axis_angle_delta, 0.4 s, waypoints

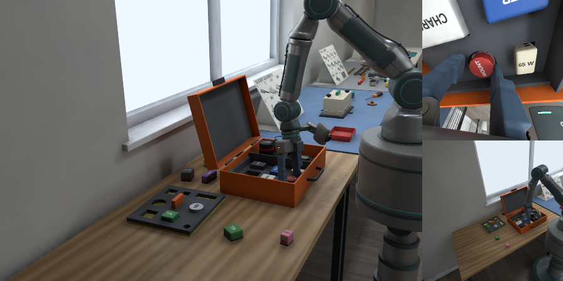R 341 182 48, -22 8 -97, -37 -93 0, 53. Base. Camera -278 1491 685, 58 -75 -32, -80 -60 -3

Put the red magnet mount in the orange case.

position: -0.1 -0.1 0.5; rotation: -0.53 0.84 0.06 0.6
base: 0.0 0.0 0.0
